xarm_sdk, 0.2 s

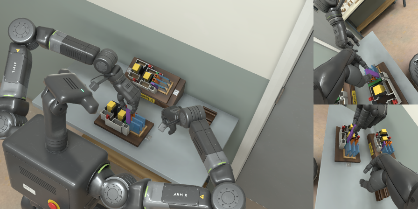R 411 -209 129, 0 0 -100, 54 84 0, 10, tips 15 29 124, 15 64 125, 7 44 74, -10 40 66, -21 39 60. L 381 -48 163, 1 0 -100, -1 100 0, 6, tips 15 -32 124, 16 -60 125, 6 -45 63, -10 -42 56, -22 -41 51. Base. Camera -345 -509 1277, 57 27 -78, 50 -86 7
right.set_servo_cartesian([410.7, -209.3, 128.9, -179.9, -0.1, 147.3])
right.set_gripper_position(85)
right.move_thumb(14.8, 29.4, 123.9)
right.move_index(15.2, 64.4, 125.3)
right.move_middle(6.6, 43.5, 73.5)
right.move_ring(-9.7, 40.5, 66.1)
right.move_little(-21.5, 39.2, 59.5)
left.set_servo_cartesian([381.1, -47.8, 162.9, 180.0, 0.5, -179.3])
left.set_gripper_position(52)
left.move_thumb(15.4, -31.8, 123.7)
left.move_index(15.7, -59.9, 124.7)
left.move_middle(6.4, -45.4, 63.0)
left.move_ring(-10.0, -42.2, 56.3)
left.move_little(-21.6, -41.5, 51.0)
base.move(0.0, 0.0, 0.0)

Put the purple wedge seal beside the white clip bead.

right.set_servo_cartesian([410.7, -209.3, 128.8, -179.8, -0.1, 147.3])
right.set_gripper_position(82)
right.move_thumb(14.9, 29.2, 124.0)
right.move_index(14.8, 63.8, 125.2)
right.move_middle(6.6, 43.5, 72.8)
right.move_ring(-9.7, 40.5, 65.5)
right.move_little(-20.9, 39.2, 59.0)
left.set_servo_cartesian([381.0, -47.9, 153.9, 179.9, 0.6, -179.3])
left.set_gripper_position(0)
left.move_thumb(16.3, -42.4, 120.8)
left.move_index(17.9, -50.4, 121.3)
left.move_middle(6.4, -45.4, 62.9)
left.move_ring(-10.5, -41.7, 56.8)
left.move_little(-20.9, -40.6, 51.7)
